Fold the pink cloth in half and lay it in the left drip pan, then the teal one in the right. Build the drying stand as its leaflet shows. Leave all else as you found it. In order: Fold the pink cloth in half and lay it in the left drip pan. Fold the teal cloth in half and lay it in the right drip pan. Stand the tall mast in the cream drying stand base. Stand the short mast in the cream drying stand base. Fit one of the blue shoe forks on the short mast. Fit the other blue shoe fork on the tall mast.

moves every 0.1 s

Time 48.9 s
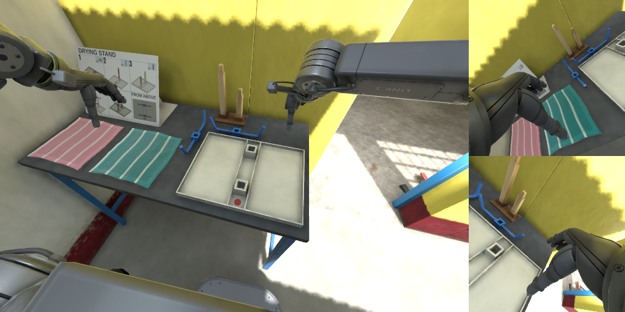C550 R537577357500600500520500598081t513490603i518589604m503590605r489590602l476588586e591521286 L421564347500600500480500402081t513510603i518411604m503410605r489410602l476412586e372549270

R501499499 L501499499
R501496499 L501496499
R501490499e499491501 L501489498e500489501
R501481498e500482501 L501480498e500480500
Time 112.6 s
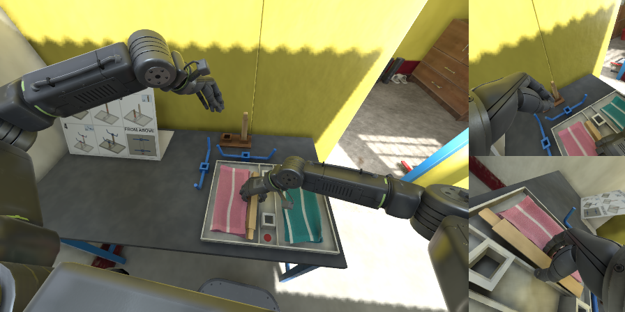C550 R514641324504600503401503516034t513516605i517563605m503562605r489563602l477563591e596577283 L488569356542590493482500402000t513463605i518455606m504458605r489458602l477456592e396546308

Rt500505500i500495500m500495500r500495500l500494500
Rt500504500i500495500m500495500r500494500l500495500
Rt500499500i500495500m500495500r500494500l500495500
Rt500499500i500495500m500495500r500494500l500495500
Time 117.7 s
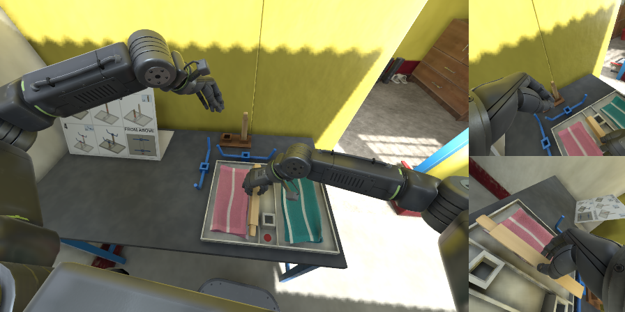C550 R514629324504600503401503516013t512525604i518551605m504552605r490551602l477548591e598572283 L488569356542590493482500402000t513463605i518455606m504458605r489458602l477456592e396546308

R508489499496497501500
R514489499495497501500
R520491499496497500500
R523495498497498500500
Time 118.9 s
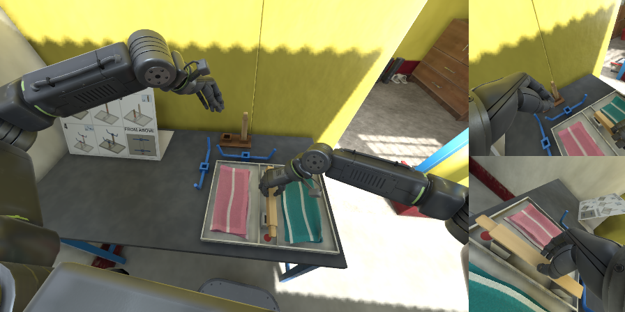C550 R528630324503600498401503512015t512525604i518552605m504553605r489552602l477548591e605571277 L488569356542590493482500402000t513463605i518455606m504458605r489458602l477456592e396546308

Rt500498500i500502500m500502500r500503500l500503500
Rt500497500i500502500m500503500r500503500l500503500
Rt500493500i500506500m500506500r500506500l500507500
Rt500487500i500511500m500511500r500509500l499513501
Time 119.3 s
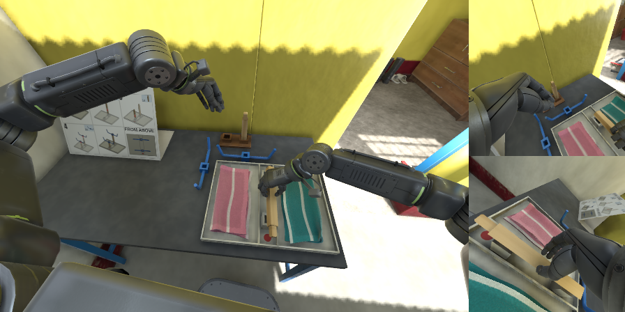C550 R528630324503600498401503512025t512520604i518557605m504558605r489558602l477555591e605571277 L488569356542590493482500402000t513463605i518455606m504458605r489458602l477456592e396546308

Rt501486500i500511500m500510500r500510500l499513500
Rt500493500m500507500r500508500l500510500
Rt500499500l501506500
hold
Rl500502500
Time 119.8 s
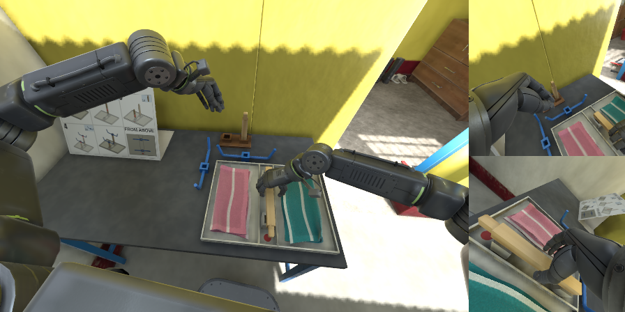C550 R528630324503600498401503512042t513512604i518566605m504567605r489567602l477569592e605571277 L488569356542590493482500402000t513463605i518455606m504458605r489458602l477456592e396546308

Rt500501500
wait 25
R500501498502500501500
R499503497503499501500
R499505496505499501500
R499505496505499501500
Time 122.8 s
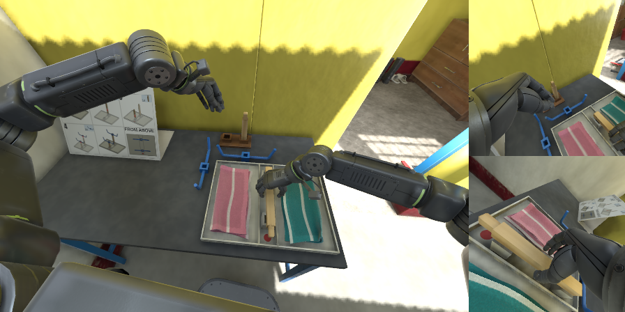C550 R528631323502600500401502511042t513512604i518566605m504567605r489567602l477569592e605571276 L488569356542590493482500402000t513463605i518455606m504458605r489458602l477456592e396546308

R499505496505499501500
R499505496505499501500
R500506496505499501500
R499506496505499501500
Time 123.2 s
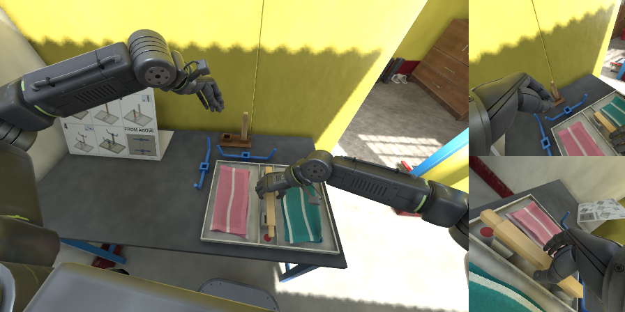C550 R527633323501600506401501510042t513512604i518566605m504567605r489567602l477569592e606572275 L488569356542590493482500402000t513463605i518455606m504458605r489458602l477456592e396546308

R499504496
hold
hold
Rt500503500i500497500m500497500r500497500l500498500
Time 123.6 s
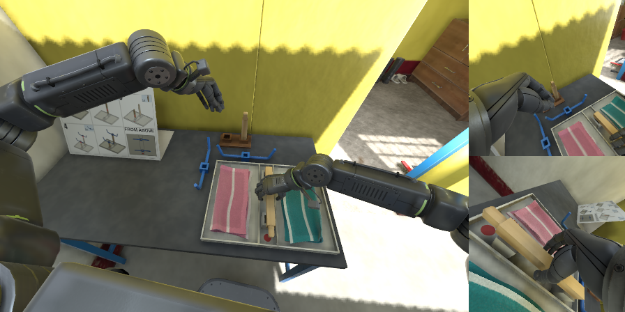C550 R527634322501600509400500510042t513512604i518566605m504567605r489567602l477569592e607573274 L488569356542590493482500402000t513463605i518455606m504458605r489458602l477456592e396546308

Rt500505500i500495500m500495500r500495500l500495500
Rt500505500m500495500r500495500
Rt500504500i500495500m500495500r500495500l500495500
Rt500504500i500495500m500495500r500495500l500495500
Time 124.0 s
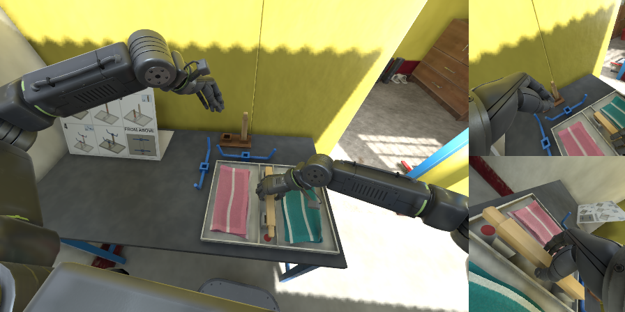C550 R527634322501600509400500510031t513517604i518561605m504561605r489562602l477564592e607573274 L488569356542590493482500402000t513463605i518455606m504458605r489458602l477456592e396546308

Rt500504500i500495500m500495500r500495500l500495500
Rt500504500i500495500m500495500r500495500l500495500
Rt500504500i500495500m500495500r500495500l500495500
Rt500504500i500495500m500495500r500495500l500495500
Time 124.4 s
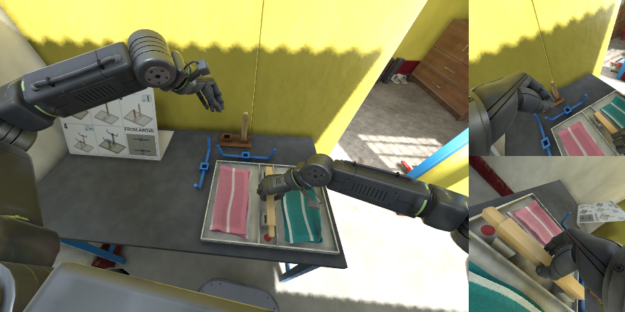C550 R527634322501600509400500510022t513520605i518555606m504555605r489555602l476557592e607573274 L488569356542590493482500402000t513463605i518455606m504458605r489458602l477456592e396546308

Rt500503499i499498499m500499499r500494500l500494500
Rt501511497i499496498m500499499r500498499
Rt502519494i499492497m500497498r500497499
Rt501520494
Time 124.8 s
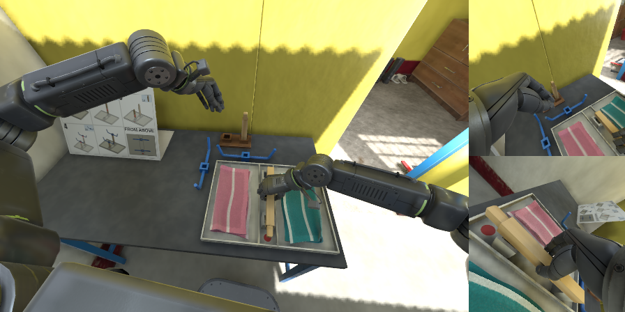C550 R527634322501600509400500510020t513522604i517554605m504554605r489553602l476551592e607573274 L488569356542590493482500402000t513463605i518455606m504458605r489458602l477456592e396546308

Rt501519494i500490497m500495498
Ri500489497
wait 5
R500498499t499518495r501497499
R501489499
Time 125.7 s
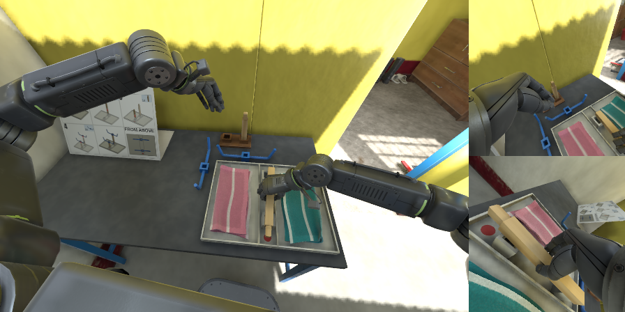C550 R527634322501600509400500510019t514522604i517554605m503554605r489553602l476551592e607573274 L488569356542590493482500402000t513463605i518455606m504458605r489458602l477456592e396546308

R501479499
R500472499
R500471499
R500479499
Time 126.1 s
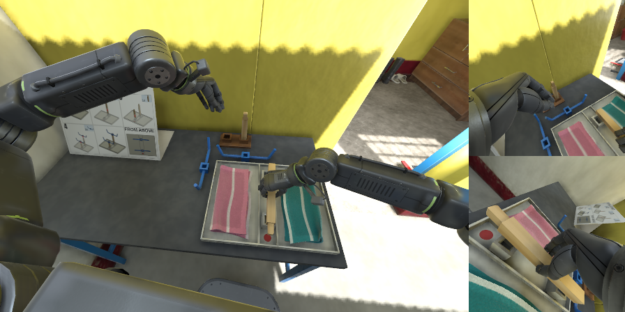C550 R527627322501600509400500510019t513522604i517554605m503554605r490553602l476551592e608570274 L488569356542590493482500402000t513463605i518455606m504458605r489458602l477456592e396546308

hold
hold
R500497499
R500498499
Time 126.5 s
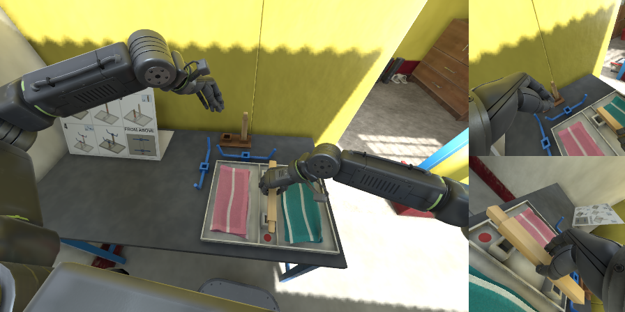C550 R527624322501600509400500510019t513522604i517554605m503554605r490553602l476551592e608569274 L488569356542590493482500402000t513463605i518455606m504458605r489458602l477456592e396546308

hold
hold
hold
R500496500497504501500
R500493502493508502500
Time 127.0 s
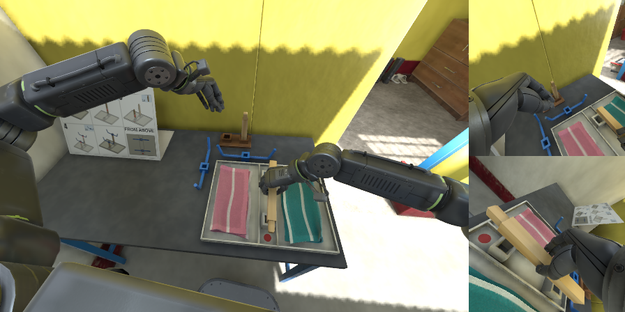C550 R527624322500600507401500512019t513522604i517554605m503554605r490553602l476551592e608569274 L488569356542590493482500402000t513463605i518455606m504458605r489458602l477456592e396546308

R501490504488513503500
R501488506485516503500t499519494m500496499
R501487508483517504500e497494506
R502487509483518505500
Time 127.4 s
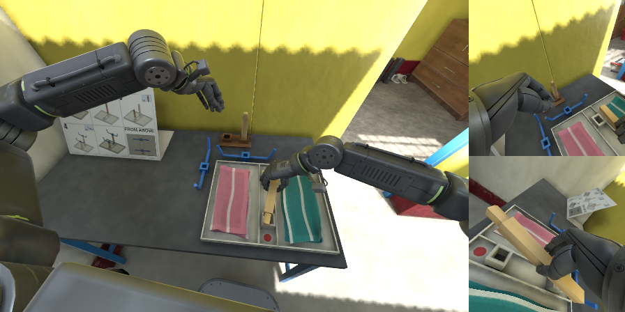C550 R527620324496600491404499528019t513522604i517554605m503554605r490553602l476551592e608568275 L488569356542590493482500402000t513463605i518455606m504458605r489458602l477456592e396546308

R502487510483518507500
R503488510483518508500
R503488511484518509500
R503488511484519509500
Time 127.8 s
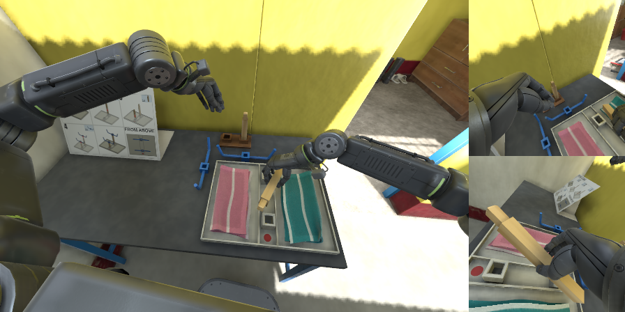C550 R528617327484596475412498547019t513522604i517554605m503554605r490553603l476551592e607567275 L488569356542590493482500402000t513463605i518455606m504458605r489458602l477456592e396546308

R503489510485519510500
R503489511485519511500
R503490510486518512500
R504490511486518512500
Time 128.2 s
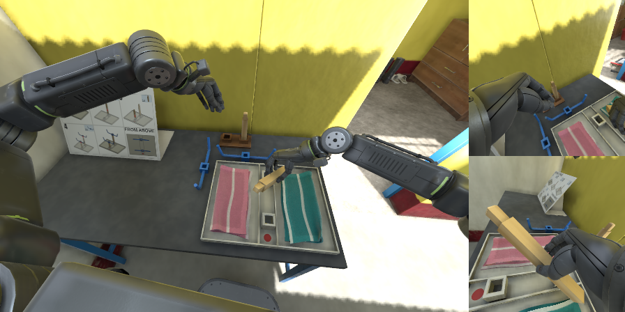C550 R528613330467588465423497564019t513522604i517554605m503554605r490553603l476551592e608569274 L488569356542590493482500402000t513463605i518455606m504458605r489458602l477456592e396546308

R504490511487518513500
R504490510487518514500
R503490510488518515500
R503491510489518515500e504506492
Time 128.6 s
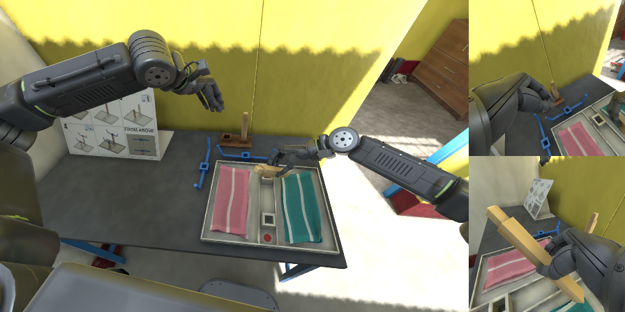C550 R529610334447576462438496578019t512522604i517554605m503554605r490553603l476551592e609571272 L488569356542590493482500402000t513463605i518455606m504458605r489458602l477456592e396546308

R504491510490518515500
R504491510491518516500
R504491509491519517500
R503491509492519517500
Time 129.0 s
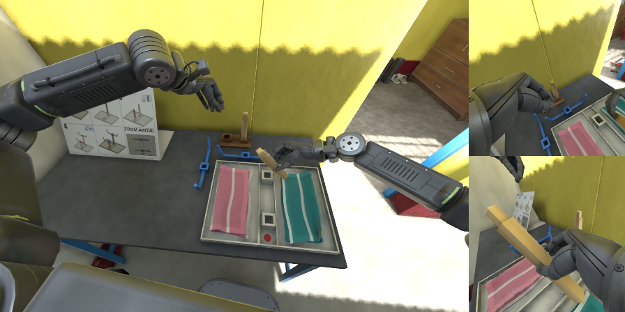C550 R529606337428561467456496590019t512522604i517554605m503554605r490553603l476551592e610573269 L488569356542590493482500402000t513463605i518455606m504458605r489458602l477456592e396546308

R503491509493518518500
R503492509494518518500
R503492509495518518500
R503492510496518518500
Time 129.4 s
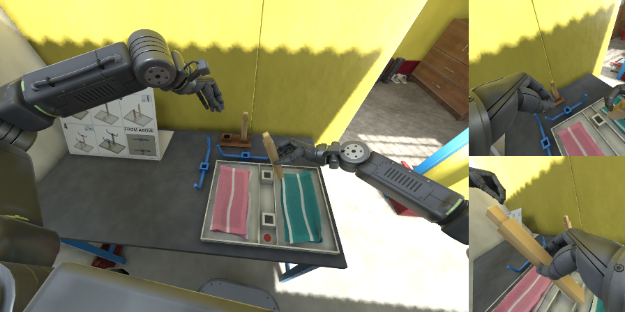C550 R530603341412543480475495597019t512522604i517554605m503554605r490553603l476551592e611577264 L488569356542590493482500402000t513463605i518455606m504458605r489458602l477456592e396546308

R503493509497518519500
R502494509498518519500
R502495510499518519500
R501497510500518519500
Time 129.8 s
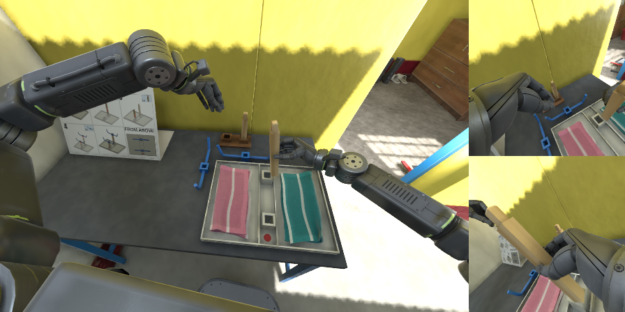C550 R530601345403524497496494600019t512522604i517554605m503554605r490553603l476551592e610584259 L488569356542590493482500402000t513463605i518455606m504458605r489458602l477456592e396546308

R501501508500516517500
R501504505501513514500e482536484
R501504502e486526488
R501502500500505505500e491516493
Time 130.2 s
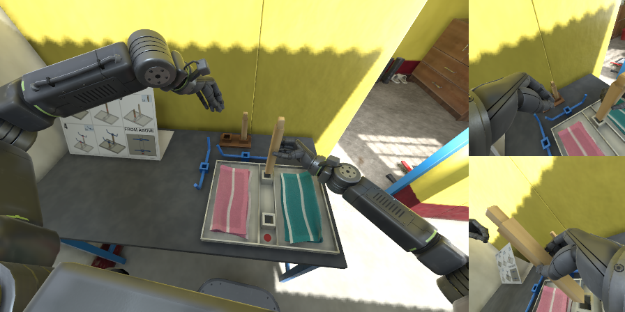C550 R530601348401510510510493599019t512522604i517554605m503554605r490553603l476551592e606595254 L488569356542590493482500402000t513463605i518455606m504458605r489458602l477456592e396546308

hold
hold
hold
hold
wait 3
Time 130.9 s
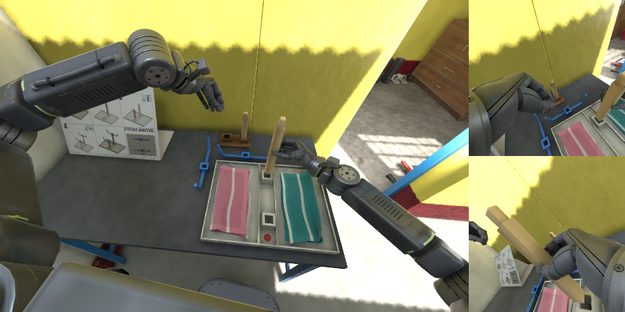C550 R531601348401508512511494599019t512522604i517554605m503554605r490553603l476551592e605596253 L488569356542590493482500402000t513463605i518455606m504458605r489458602l477456592e396546308

R499507499499500499500
R499513500498500498500
R499516500
R499514500
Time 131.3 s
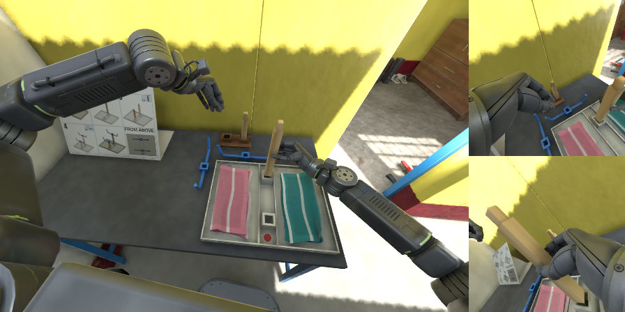C550 R530605348401510512511495599019t512522604i517554605m503554605r490553603l476551592e604597253 L488569356542590493482500402000t513463605i518455606m504458605r489458602l477456592e396546308

R500512499
R500512499
R500518499
R500524499
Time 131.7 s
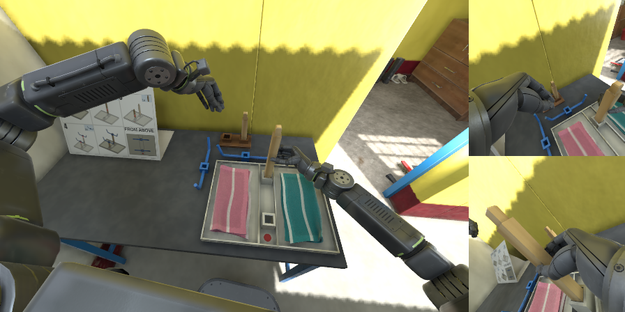C550 R530610348401510512511495599019t512522604i517554605m503554605r490553603l476551592e602600253 L488569356542590493482500402000t513463605i518455606m504458605r489458602l477456592e396546308

R500525499
R500522498
R500514498
R500507499
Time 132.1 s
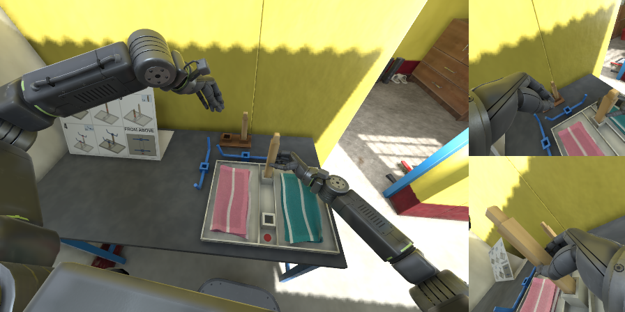C550 R530616348401510512511495599019t512522604i517554605m503554605r490553603l476551592e598605251 L488569356542590493482500402000t513463605i518455606m504458605r489458602l477456592e396546308

hold
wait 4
Rt499511497i500495498m500498499r500498499
R500499499t500501500i500499500m500499500r500499500
Rt500499500i500501500m500501500r500501500l500501500
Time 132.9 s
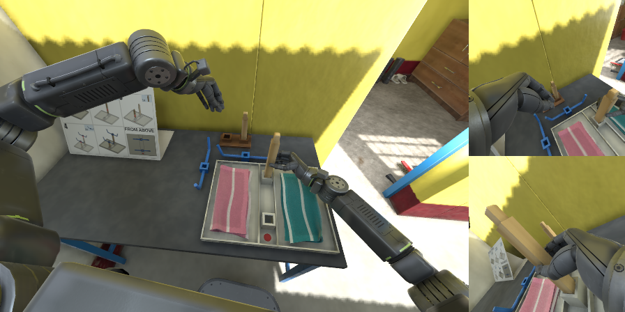C550 R530617348401510512511495599021t514521605i518555605m503555605r490554603l476551592e597605251 L488569357542590493482500402000t513463605i518455606m504458605r489458602l477456592e396546308

Rt499499500i500501500m500502500r500502500l500502500
Rt499499500i500502500m500503500r500503500l500503500
R502499498t500498500i500503500m500503500r500503500l500503500
R512498497t500493500i500508500m500508500r500509500l500509500
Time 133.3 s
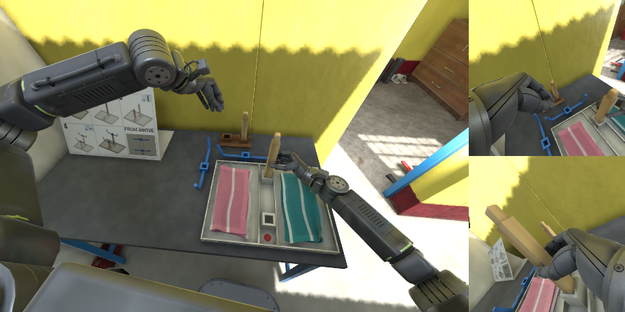C550 R531617348401510512511495599027t513519605i518558605m503558605r490557603l476555592e598605251 L488569356542590493482500402000t513463605i518455606m504458605r489458602l477456592e396546308

R525496496t500490500i500511500m500511500r500512500l499513501
R537495495t500493500l500513500
R541493496500500499500l501509499
R533488500499500495500l501504499
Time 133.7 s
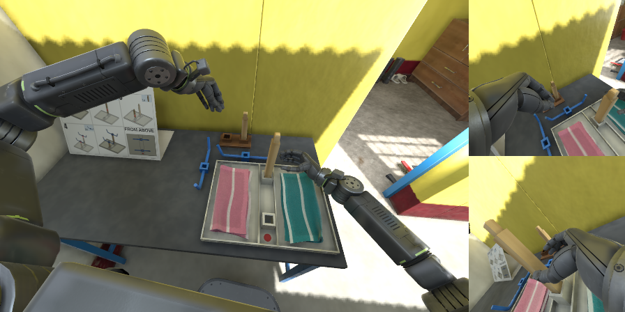C550 R541615347401511512511496599044t513511605i518568605m503568605r490568603l477570592e601603248 L488569356542590493482500402000t513463605i518455606m504458605r489458602l477456592e396546308

R521482507498501489500
R511479516498502483500
R506478524497503478500
R505480531497503476500
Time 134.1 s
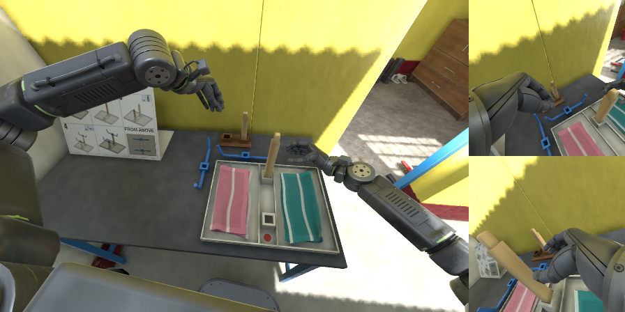C550 R545610352405529512512497599045t513511605i518568605m503568605r490568603l477570592e608592253 L488569356542590493482500402000t513463605i518455606m504458605r489458602l477456592e396546308

R505483534496504475500
R506485536496504475500
R506487536496504474500
R506488537496504474500e490446542
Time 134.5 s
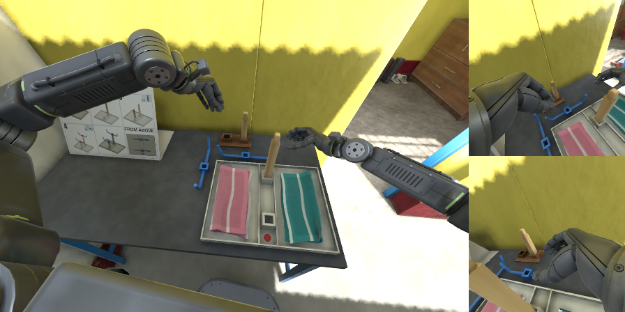C550 R546607364417554513515498599045t513511605i518568605m503568605r490568603l477570592e612572267 L488569356542590493482500402000t513463605i518455606m504458605r489458602l477456592e396546308

R505489538496504473500e483455540
R505489539496504473500e477463539
R505489539495504474500
R504489539495504474500
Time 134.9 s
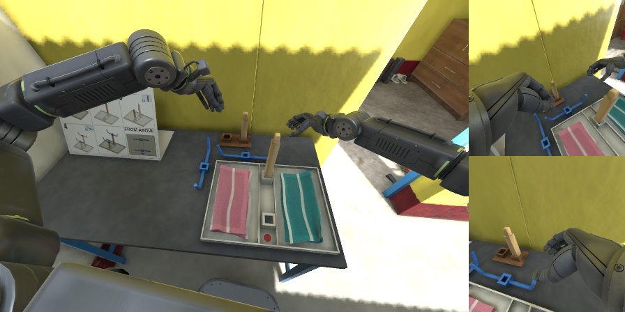C550 R549605376435575512518499598045t513511605i518568605m503568605r490568603l477570592e606560279 L488569356542590493482500402000t513463605i518455606m504458605r489458602l477456592e396546308

R503490537495504475500
R501492533496503477500
R500493526496503481500
R500495517
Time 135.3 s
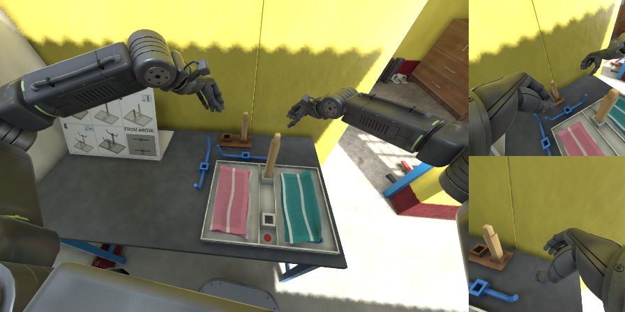C550 R551603386455589510521499598045t513511605i518568605m503568605r490568603l477570592e596553289 L488569356542590493482500402000t513463605i518455606m504458605r489458602l477456592e396546308

R500497508499501493500
R500499502
hold
hold
hold
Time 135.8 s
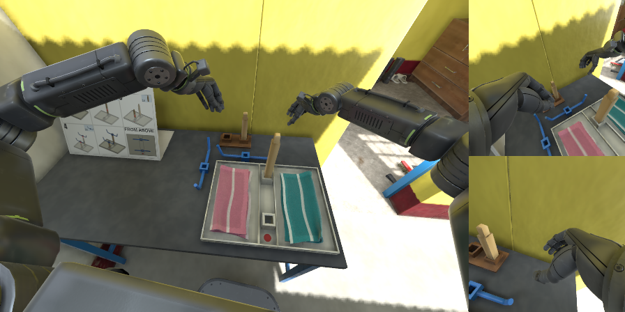C550 R551603388459591510521499598045t513511605i518568605m503568605r490568603l477570592e593552291 L488569356542590493482500402000t513463605i518455606m504458605r489458602l477456592e396546308

hold
hold
R499500498
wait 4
B502507505
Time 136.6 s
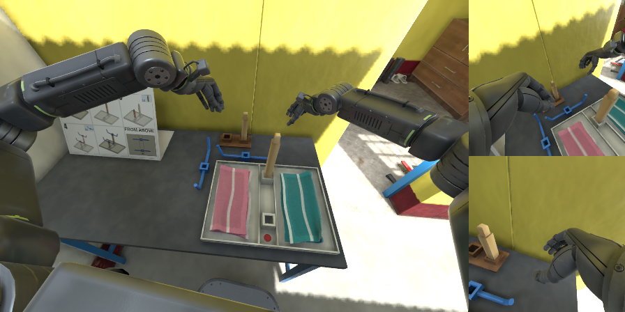C550 R550603388459591510521499598045t513511605i518568605m503568605r490568603l477570592e593552291 L488569356542590493482500402000t513463605i518455606m504458605r489458602l477456592e396546308

B506521514
B510535523
B512542527
B511540526
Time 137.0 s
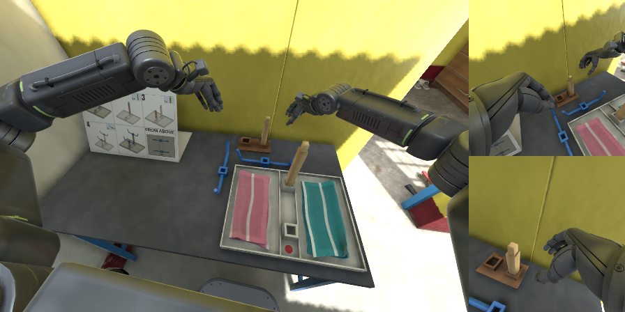C550 R550603388459591509521499598045t513511605i518568605m503568605r490568603l477570592e595552289 L487569357542590493482500402000t513463605i518455606m504458605r489458602l477456592e399546307

B508528519
B503511508
hold
hold
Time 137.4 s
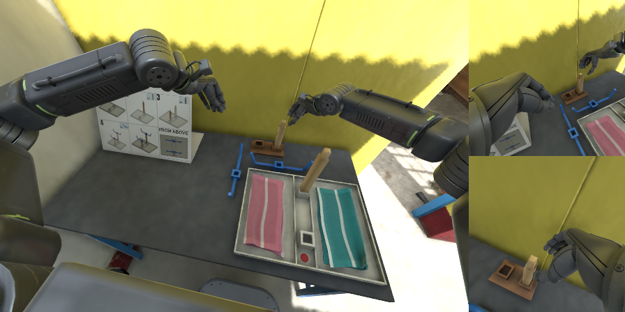C550 R552603387459591510521499598045t513511605i518568605m503568605r490568603l477570592e594552291 L489568356542591493482501402000t513463605i518455606m504458605r489458602l477456592e396545308

hold
hold
hold
hold
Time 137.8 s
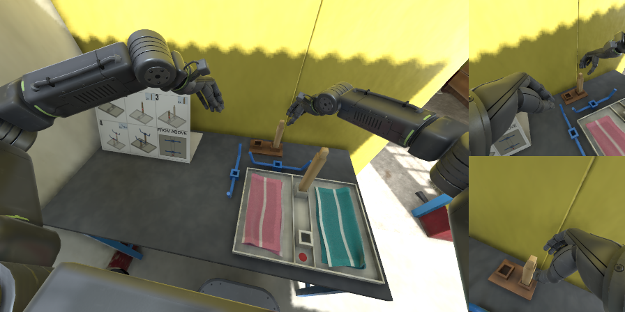C550 R551603388459591509521499598045t513511605i518568605m503568605r490568603l477570592e594552291 L488569356542590492482500402000t513463605i518455606m504458605r489458602l477456592e397546307

hold
hold
hold
hold
